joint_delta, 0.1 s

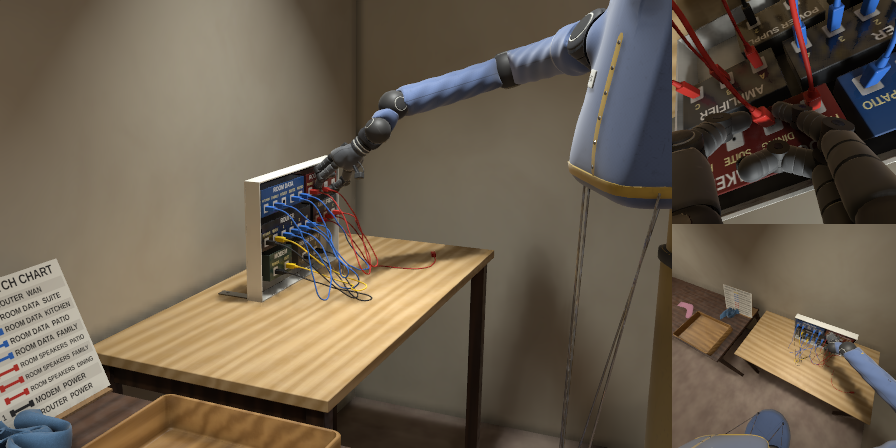R joints 35 80 -51 110 -36 -45 58, 771 -661 1091, 67 -31 -68, 67 65 36, 12, tips 0 -50 173, 15 -5 175, -15 -25 119. Torso joints 920. Base. Camera 826 1847 1573, -4 -97 -23, -100 4 0

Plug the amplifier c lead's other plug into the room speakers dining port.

R495506499504511504501511t500500499i500524508m500500500 B500500500
